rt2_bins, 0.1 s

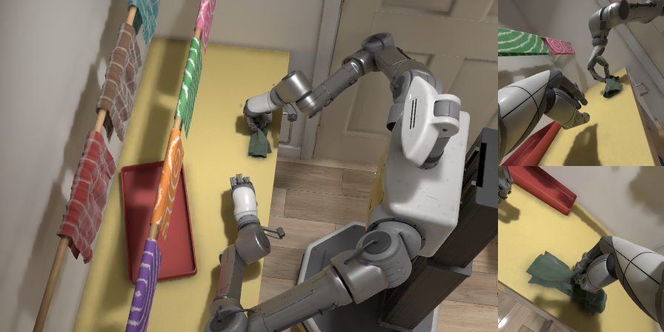R 510 -249 810, 0 0 -100, 97 22 0, 0, tips 18 44 132, 26 55 135, 6 55 133, -11 63 130. L 492 -16 818, 31 -59 -74, -35 66 -67, 16, tips 16 -35 134, 25 -67 136, 6 -67 135, -11 -67 131. Base. Camera 265 745 2441, 13 -46 -88, -96 -27 0

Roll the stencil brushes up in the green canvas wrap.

0 129 129 131 128 128 128 255 128 129 128 128 128 128 128 128 128 128 127 129 128 128 128 128 128 128 216 128 128 128 128 128 128 128 128 128 128 128 128 128 128 128
